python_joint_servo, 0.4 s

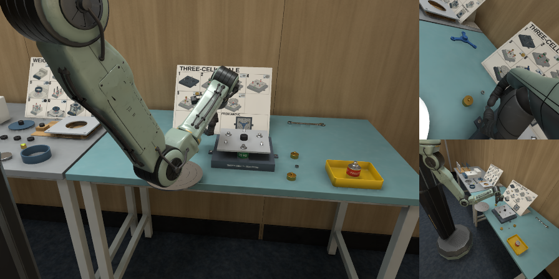R joints -25 22 99 28 -95 -43, 538 337 937, 0 0 -100, 22 98 0, 0, tips 23 42 128, 24 68 131, 8 54 77, -13 51 69. Torso joints 675. Base. Camera 19 -536 1405, 47 77 -44, 86 -52 0
arm.servo_j([-0.444, 0.376, 1.733, 0.493, -1.661, -0.752])
arm.gripper.move(0.000)
arm.move_thumb(0.023, 0.042, 0.128)
arm.move_index(0.024, 0.068, 0.131)
arm.move_middle(0.008, 0.054, 0.077)
arm.move_ring(-0.013, 0.051, 0.069)
torso.move(0.675)
base.move(0.000, 0.000, 0.000)

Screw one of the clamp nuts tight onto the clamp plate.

arm.servo_j([-0.333, 0.539, 1.477, 0.677, -1.858, -1.206])
arm.move_thumb(0.023, 0.046, 0.126)
arm.move_index(0.025, 0.064, 0.129)
arm.move_ring(-0.013, 0.050, 0.070)
